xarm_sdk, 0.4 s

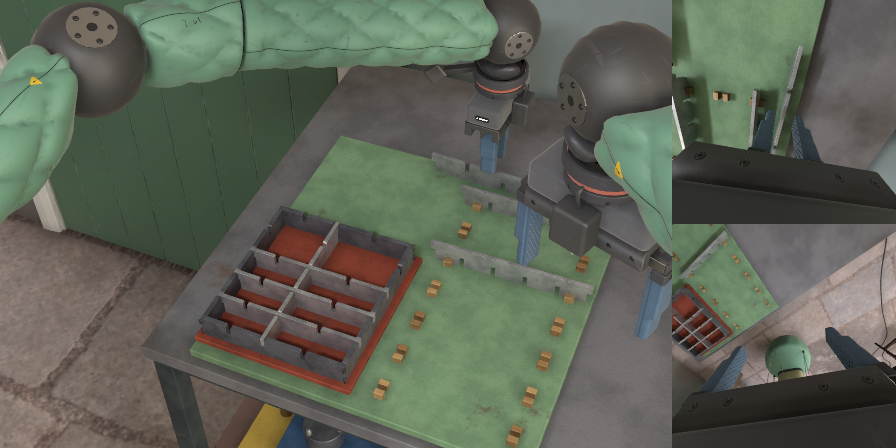R 730 -123 1070, 0 0 -100, 0 -100 0, 110. L 1049 217 808, 0 1 -100, 95 30 0, 25. Camera 212 -398 1708, 47 53 -70, 71 -70 -5
right.set_servo_cartesian([729.7, -123.4, 1069.6, 179.9, 0.1, 0.0])
right.set_gripper_position(850)
left.set_servo_cartesian([1048.6, 216.6, 807.5, -180.0, -0.4, 107.7])
left.set_gripper_position(190)

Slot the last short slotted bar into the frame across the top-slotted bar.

right.set_servo_cartesian([729.9, -123.0, 1069.4, 179.9, 0.0, 0.0])
left.set_servo_cartesian([1048.5, 217.9, 782.1, -180.0, 0.1, 107.7])
